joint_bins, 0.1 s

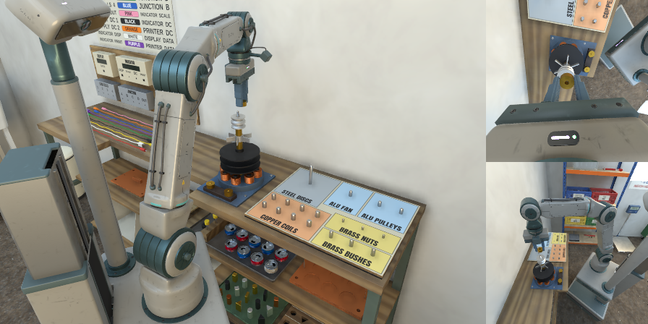R joints -41 14 14 74 -3 91 -85, 361 373 305, 0 0 -100, -66 -75 0, 27. Torso joints 370. Base. Camera 78 -622 668, 23 84 -49, 96 -29 -4

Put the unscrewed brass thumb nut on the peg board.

135 124 124 138 129 122 129 37 128 128 128 128
